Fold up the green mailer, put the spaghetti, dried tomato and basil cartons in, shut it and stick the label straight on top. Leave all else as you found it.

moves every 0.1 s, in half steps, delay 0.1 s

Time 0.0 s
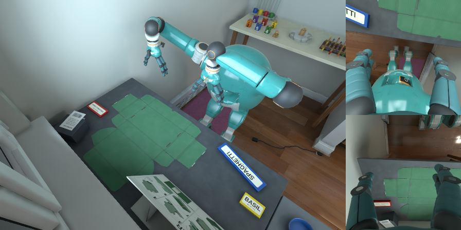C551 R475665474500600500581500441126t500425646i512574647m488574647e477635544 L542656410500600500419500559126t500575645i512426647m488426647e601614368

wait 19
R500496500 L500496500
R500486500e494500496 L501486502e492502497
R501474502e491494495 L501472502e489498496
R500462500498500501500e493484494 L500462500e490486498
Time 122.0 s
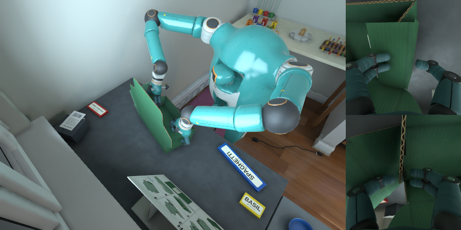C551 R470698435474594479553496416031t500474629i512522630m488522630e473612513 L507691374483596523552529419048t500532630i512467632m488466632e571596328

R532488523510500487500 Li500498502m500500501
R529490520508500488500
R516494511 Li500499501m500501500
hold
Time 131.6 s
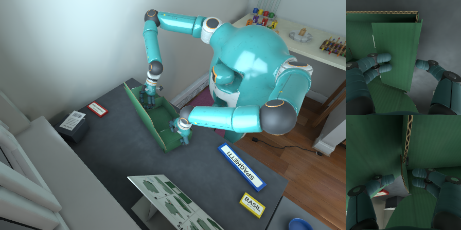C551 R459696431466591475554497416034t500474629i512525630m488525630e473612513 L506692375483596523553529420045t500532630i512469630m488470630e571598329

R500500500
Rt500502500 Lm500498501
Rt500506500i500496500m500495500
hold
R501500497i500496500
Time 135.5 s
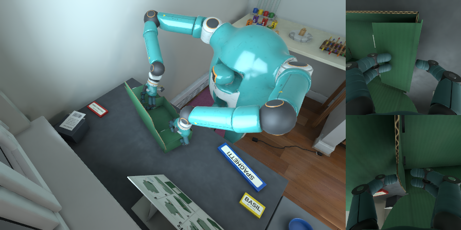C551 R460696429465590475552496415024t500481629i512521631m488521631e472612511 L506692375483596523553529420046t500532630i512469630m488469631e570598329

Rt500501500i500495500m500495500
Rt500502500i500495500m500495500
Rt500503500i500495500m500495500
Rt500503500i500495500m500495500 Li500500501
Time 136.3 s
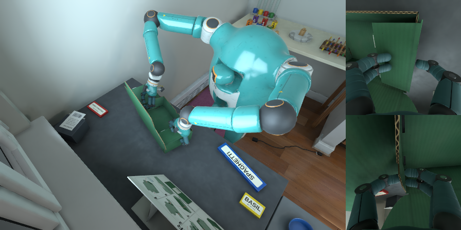C551 R460696430465590475552496415007t500486630i512510631m488510631e472612511 L506692375483596523553529420046t500532630i512469631m488469631e570598329

Rt500504500i500496500m500495500
Rt500500499i500499499m500499499
Rt500505496i500496497m500495496
Rt500510493i500493495m500492494
Rt500512491i500491494m500490493 Li500499501m500501500
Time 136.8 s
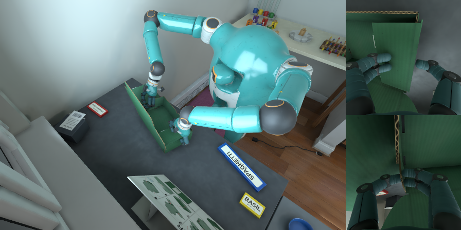C551 R460696429465590475552496415000t500489629i512505630m488507630e472612511 L506692375483596523553529420046t500532630i512469631m488469631e571598328

Rt500511493i500492495m500490494
Rt500512493i500491495m500489494
hold
hold
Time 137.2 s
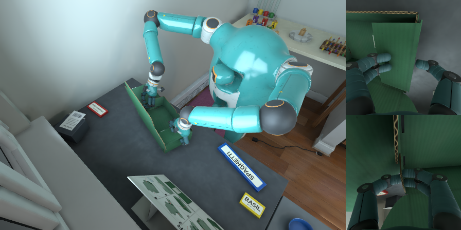C551 R461696429465590474552496415000t500490629i512505630m488506630e472612511 L506692375483596523553529420046t500532630i512469631m488469631e571598328

R500500500i500490494
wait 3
R499500498
Lm500501499
R500500500 Li500501500
R503506503 Li500501500
R509512505 Lm500499500
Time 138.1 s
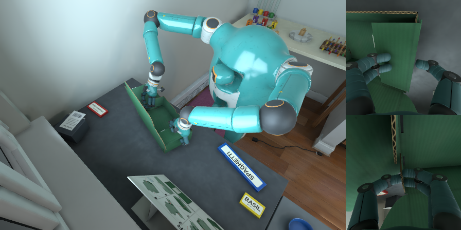C551 R461696429465590474552496415000t500490629i512505630m488506631e472612511 L506692375483596523553529420046t500532630i512469631m488470630e571598328

R514520507 Lm500499501
R515522509
R510518509
hold
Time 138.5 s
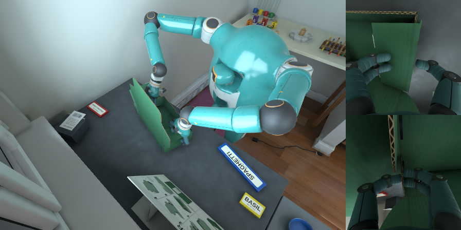C551 R463698430464590474553496415000t500490629i512505630m488506629e472614511 L507692375483596523553529420046t500532630i512468631m488469630e570598329

R504512505
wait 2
Lt500497500i500505500m500504500
L500502500499502498500t500489500i500512500m500512500
L500502500499504498500t500488500i500512500
L501504497500502500500t500496498i500502499m500502499
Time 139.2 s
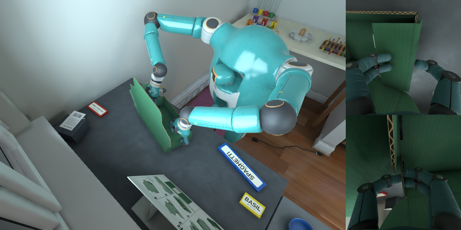C551 R463698430464590474553497415000t500490629i512505630m488506629e472614511 L506692375484596523553529420041t500530630i512471631m488471631e570598329

L501504497503502503500t500493496i500502498m500502498
L501504497506500504500t500490493i500504496m500504496
L502504495506500504500t500490495i500506497m500506497
L502504495506500504500t500488495i500509497m500509497
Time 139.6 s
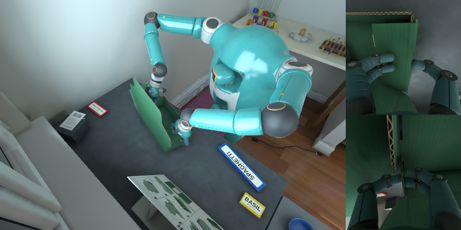C551 R463698430464590474553497415000t500491629i512505630m488506629e472614511 L507693374483595526551531420030t500524628i512476629m488476629e572600327

L503504497503500503500t500489496m500508499
L501508497i500507499
Rt500511493i500489493m500491496 L499514498497500499500t500490496i500506500m500506500
L500518500493500494500t500492497e482496514
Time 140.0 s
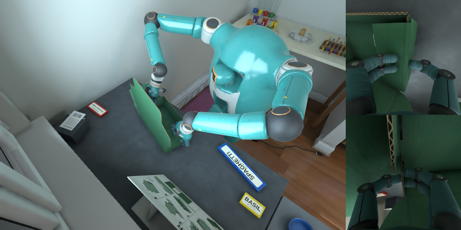C551 R463698430464590474552497415000t500490629i512505630m488506629e472614511 L508693373481594528551534421020t500519627i512481627m488481627e575601325

L498518501490500493500t500495500i500504501m500505500
L499518503488500492500t500500503i500503500m500503500
L498522501488500492500t500503504i500500501m500501501
L498524501488500492500t500503503i500498502m500498502
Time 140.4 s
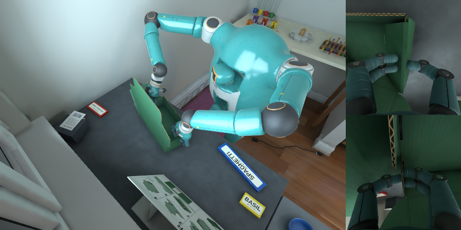C551 R463698430464590474552497415000t500490629i512505630m488506629e473614511 L508695373484596523552528419015t500516626i512483627m488483628e571599328

L500522500488500492500t500502501
L501516497487500490500m500500501
L500514496485500491500
L501516497485500491500i500500501m500501501
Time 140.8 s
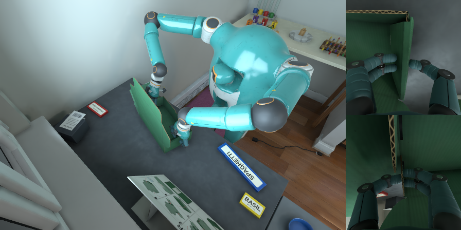C551 R463698430464590474552496415000t500490629i512505630m488506630e472614511 L508698373489598515553518417021t500519629i512480629m488480629e566599332

L501516497485500491500
Ri500488492 L501514497484500489500t500502501i500501501
L501514497481500487500i500502501m500502501
L500510496485500491500t500501501
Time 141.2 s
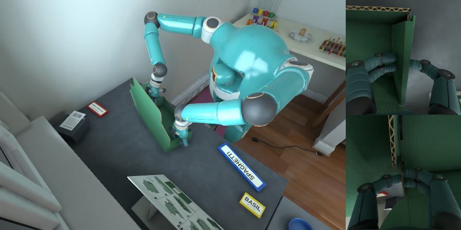C551 R463698430464590474552497415000t500490629i512505630m488506630e472614511 L508701373496600505554506416022t500519629i512479630m488479630e560599337

Li500503501m500503501
hold
R499500498500500500500 L500500500
Lm500502499
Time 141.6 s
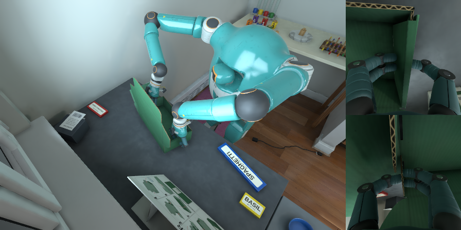C551 R463698430464590474553497415000t500490629i512505630m488506630e472614511 L508702373499600499554499416023t500520630i512480631m488480632e557599341

Lm500502499
Li500502499
hold
Lm500501499
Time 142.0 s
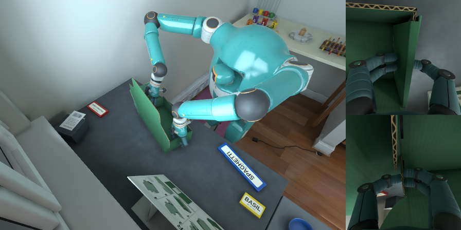C551 R463698430464590474553497415000t500490629i512505630m488506630e472614511 L508702373499600498554499416021t500520630i512481632m488481631e557599341

L500502500497500499500t500495500
L498502501490500493500i500501499
L498502501487500490500t500499499i500502499
L499502503490500493500t500496496i500506497m500506497
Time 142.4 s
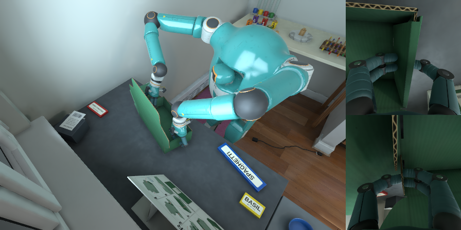C551 R463698430464590474553497415000t500490629i512505630m488506630e472614511 L508702373501600495554495416019t500518630i512481631m488481631e556599342

Lt500490493i500510495m500510496
L502500499t500487492i500511495m500511495
L503500497
Li500511495
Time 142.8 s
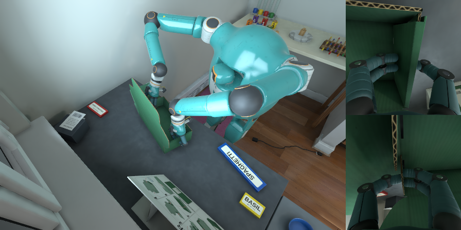C551 R463698430464590474553497415000t500490629i512505630m488506630e472614511 L508702373504600491554491416018t500518629i512483630m488483630e554599345

L503500497
L502500495
L502498495
L504498494
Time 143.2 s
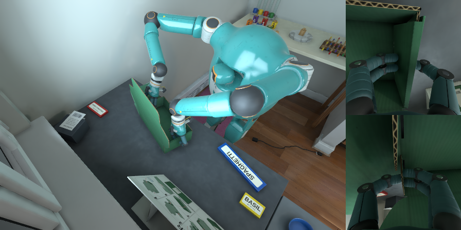C551 R463698430464590474553496415000t500490629i512505630m488506630e472614511 L508701373504600492553491416018t500517629i512483630m488483630e554598344

hold
L504500494
hold
L503500497
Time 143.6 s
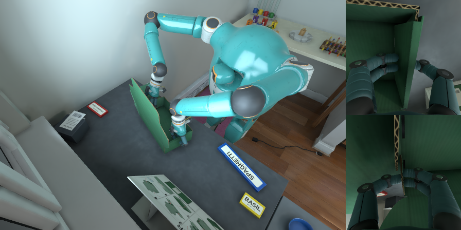C551 R463698430464590474553496415000t500490629i512505630m488506630e472614511 L508701372504600492553491416016t500516629i512483630m488483630e555598344

Ri500488491
hold
hold
hold
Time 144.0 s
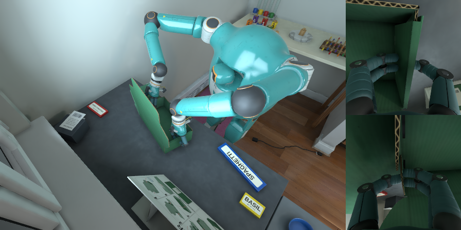C551 R463698430464590474553496415000t500490629i512505630m488506630e472614511 L508701372504600492553491416016t500516629i512483630m488483630e555598344

L499504503
L498504505
L498504505
L497500503
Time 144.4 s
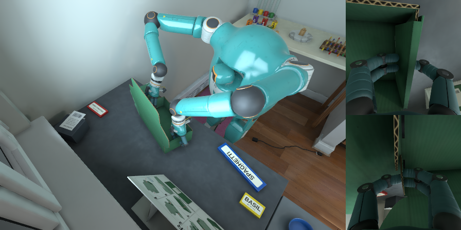C551 R463698429464589474553496415000t500490629i512505630m488506630e472614511 L508701372504600492554491416015t500516629i512484630m488484629e555598344

L498500501
hold
L499498498t500488493i500510496m500509496
L501498497
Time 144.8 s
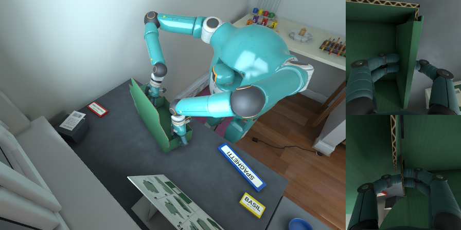C551 R463698430464590474553496415000t500490629i512505630m488506630e472614511 L508701372504600492554491416013t500516628i512485629m488485629e555598344

hold
L501500497
L501498497t500489494m500509497
hold
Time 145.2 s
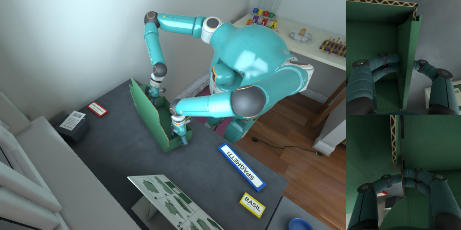C551 R463698430464590474553496415000t500490629i512505630m488506630e472614511 L508701372504600492554491416010t500514628i512486629m488486629e555598344

L501498497
L501498497t500489493i500510496m500510496
L501498497
hold
